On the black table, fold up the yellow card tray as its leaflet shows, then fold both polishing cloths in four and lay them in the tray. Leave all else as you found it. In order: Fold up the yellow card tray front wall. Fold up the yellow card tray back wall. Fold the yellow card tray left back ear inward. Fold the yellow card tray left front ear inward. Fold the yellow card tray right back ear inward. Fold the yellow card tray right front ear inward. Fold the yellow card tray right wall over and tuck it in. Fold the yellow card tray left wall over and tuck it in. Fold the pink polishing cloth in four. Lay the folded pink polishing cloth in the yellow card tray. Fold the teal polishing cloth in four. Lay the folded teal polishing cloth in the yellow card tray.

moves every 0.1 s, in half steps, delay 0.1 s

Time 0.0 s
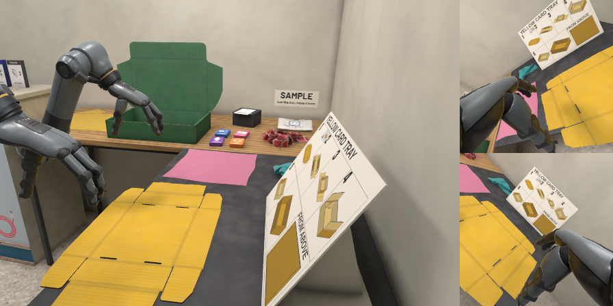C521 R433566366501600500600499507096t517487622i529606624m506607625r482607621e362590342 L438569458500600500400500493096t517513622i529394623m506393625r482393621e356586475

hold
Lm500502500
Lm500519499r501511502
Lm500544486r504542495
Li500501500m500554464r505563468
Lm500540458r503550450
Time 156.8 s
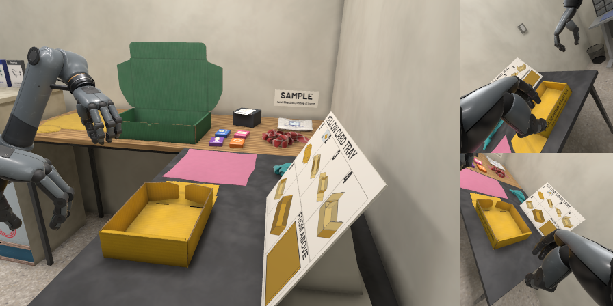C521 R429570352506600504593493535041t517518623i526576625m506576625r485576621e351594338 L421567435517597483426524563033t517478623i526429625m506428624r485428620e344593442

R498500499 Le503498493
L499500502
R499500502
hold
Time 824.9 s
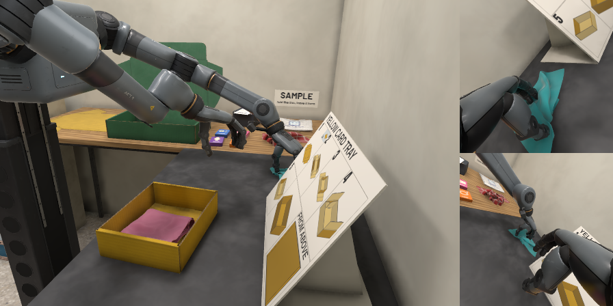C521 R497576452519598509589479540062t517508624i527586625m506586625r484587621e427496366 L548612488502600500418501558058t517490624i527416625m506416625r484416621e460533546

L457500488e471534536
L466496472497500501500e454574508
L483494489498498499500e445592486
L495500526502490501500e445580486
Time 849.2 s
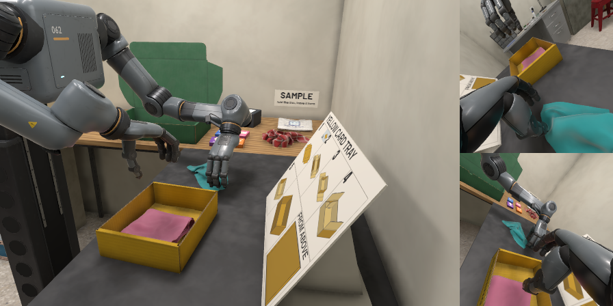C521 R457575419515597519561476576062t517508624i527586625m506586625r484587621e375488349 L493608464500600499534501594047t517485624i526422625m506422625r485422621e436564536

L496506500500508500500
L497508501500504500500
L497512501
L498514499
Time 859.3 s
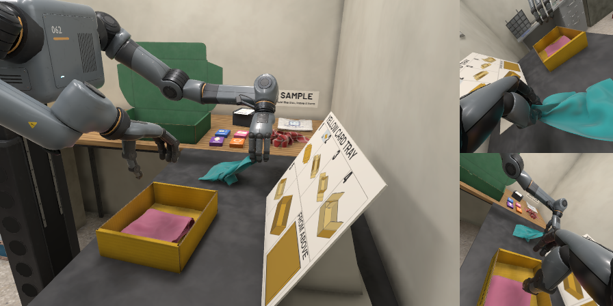C521 R457575419515597519561476576062t517508624i527586625m506586625r484587621e375488349 L521591473501600500518500598000t516457621i524443624m506444623r487448621e452548535

L494450511
L494450511
L496448511
L496448511
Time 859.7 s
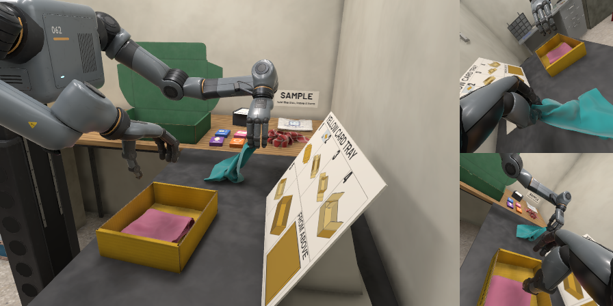C521 R457575419515597519561476576062t517508624i527586625m506586625r484587621e375488349 L520580475501600500518500598000t516457621i524443624m506444623r487448621e453547537

L493446512
L495448513
L496448511
L496448511
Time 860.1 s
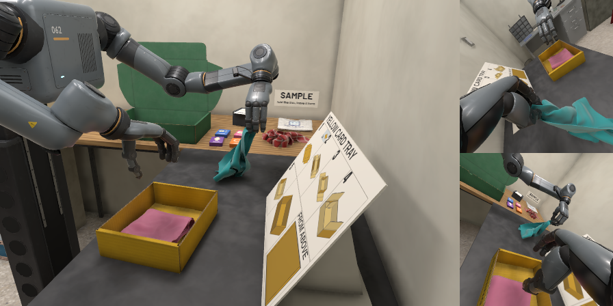C521 R457575419515597519561476576062t517508624i527586625m506586625r484587621e375488349 L519569478501600500518500598000t516457621i524443624m506444623r487448621e454545539

L496448511
L496448511
L498450510
L499450508e512482496
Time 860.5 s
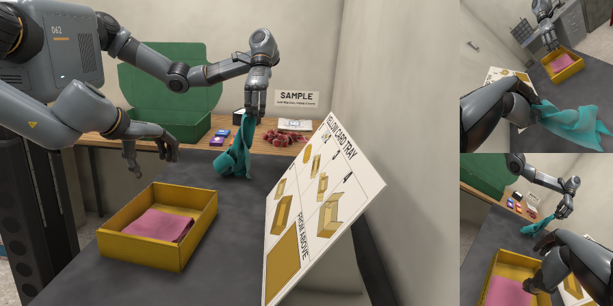C521 R457575419515597519561476576062t517508624i527586625m506586625r484587621e375488349 L518558480501600500518500598000t516457621i524443624m506444623r487448621e456541541

L500450506
L498452506
L500452506e515470512
L500452504e517466513
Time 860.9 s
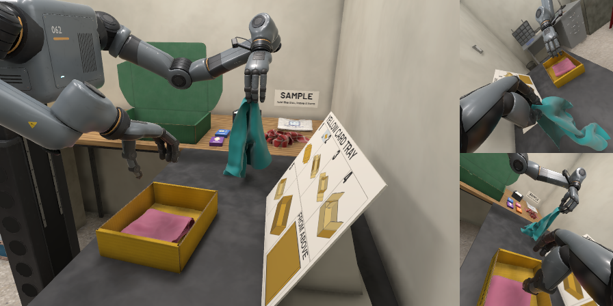C521 R457575419515597519561476576062t517508624i527586625m506586625r484587621e375488349 L518547482501600500518500598000t516457621i524443624m506444623r487448621e459537541

L502454505e515466510
L502456505499502502500e512464513
L500458504
L503458503
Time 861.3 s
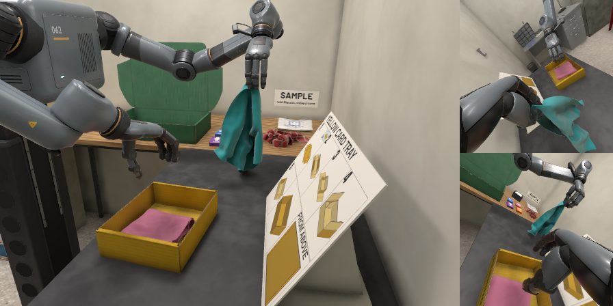C521 R457575419515597519561476576062t517508624i527586625m506586625r484587621e375488349 L519539483500600500518500598000t516457621i524443624m506444623r487448621e461531543

L503462503e510468508
L503464503
L503466503
L502468501e507474503
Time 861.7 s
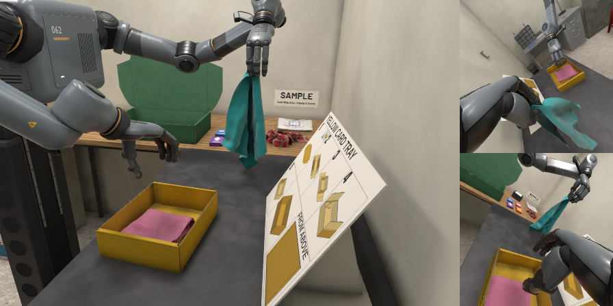C521 R457575419515597519561476576062t517508624i527586625m506586625r484587621e375488349 L520530483500600500519500598000t517457621i524443624m506444623r487448621e464523544

L502470501e505472508
L502482501e504480506
hold
hold
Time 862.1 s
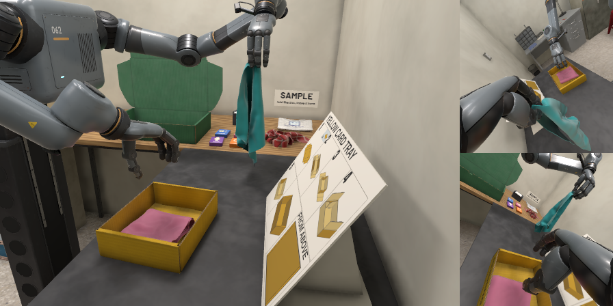C521 R457575419515597519561476576062t517508624i527586625m506586625r484587621e375488349 L520525484500600500519500598000t517457621i524443624m506445623r487448621e465519545

hold
hold
hold
hold
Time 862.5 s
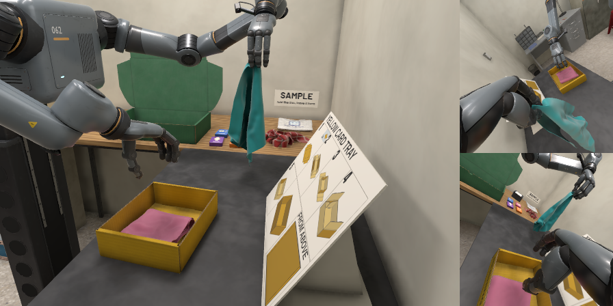C521 R457575419515597519561476576062t517508624i527586625m506586625r484587621e375488349 L520525484500600500519500598000t517457621i524443624m506445623r487448621e465519545

hold
hold
hold
hold
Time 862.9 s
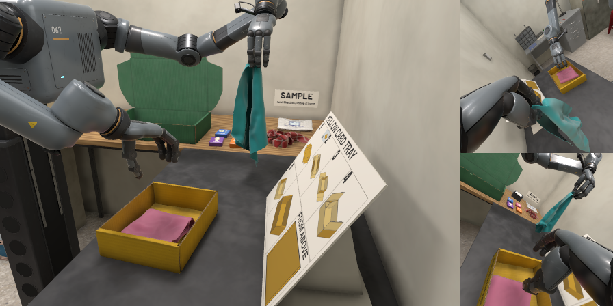C521 R457575419515597519561476576062t517508624i527586625m506586625r484587621e375488349 L520525484500600500519500598000t517457621i524443624m506445623r487448621e465519545

hold
hold
hold
hold
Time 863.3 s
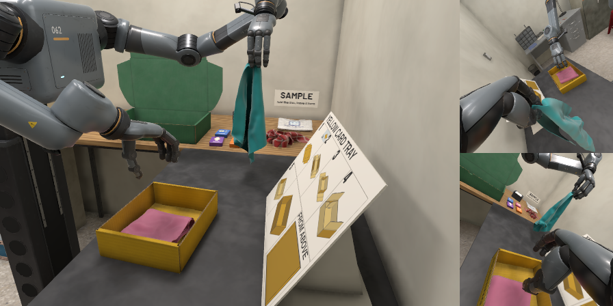C521 R457575419515597519561476576062t517508624i527586625m506586625r484587621e375488349 L520525484500600500519500598000t517457621i524443624m506445623r487448621e465519545

hold
hold
hold
hold
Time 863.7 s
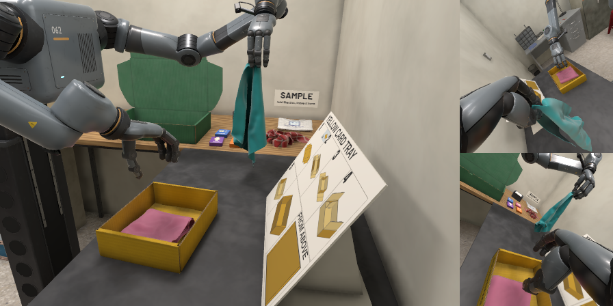C521 R457575419515597519561476576062t517508624i527586625m506586625r484587621e375488349 L520525484500600500519500598000t517457621i524443624m506445623r487448621e465519545

hold
hold
hold
hold
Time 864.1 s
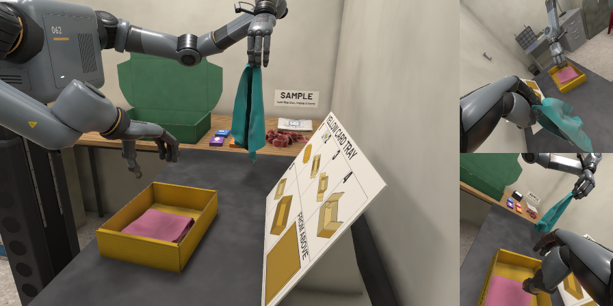C521 R457575419515597519561476576062t517508624i527586625m506586625r484587621e375488349 L520525484500600500519500598000t517457621i524443624m506445623r487448621e465519545

hold
hold
hold
hold
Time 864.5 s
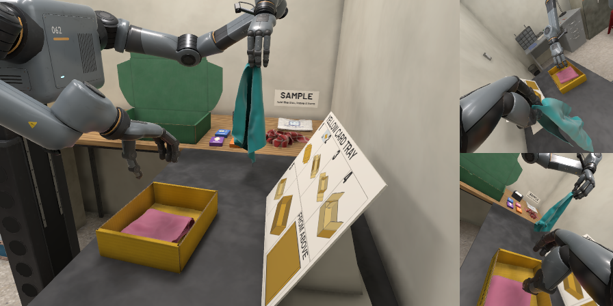C521 R457575419515597519561476576062t517508624i527586625m506586625r484587621e375488349 L520525484500600500519500598000t517457621i524443624m506445623r487448621e465519545

hold
hold
hold
hold
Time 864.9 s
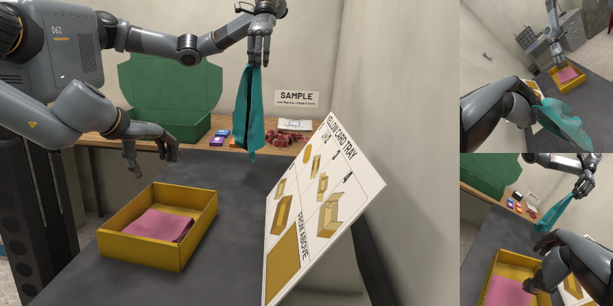C521 R457575419515597519561476576062t517508624i527586625m506586625r484587621e375488349 L520525484500600500519500598000t517457622i524443624m506445623r487448621e465519545

hold
hold
hold
hold
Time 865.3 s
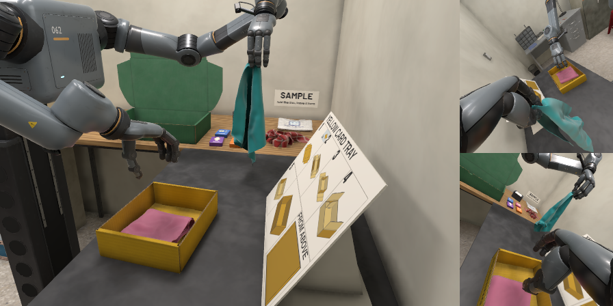C521 R457575419515597519561476576062t517508624i527586625m506586625r484587621e375488349 L520525484500600500519500598000t517457622i524443624m506445623r487448621e465519545

hold
hold
hold
hold
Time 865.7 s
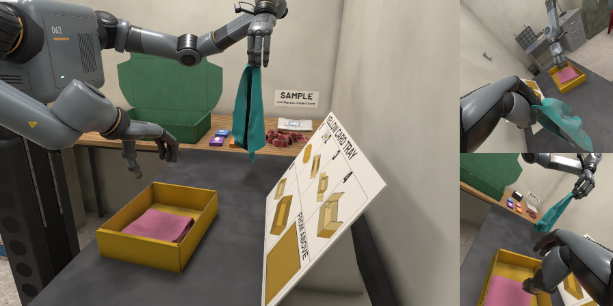C521 R457575419515597519561476576062t517508624i527586625m506586625r484587621e375488349 L520525484500600500519500598000t517457622i524443624m506445623r487448621e465519545

hold
hold
hold
hold
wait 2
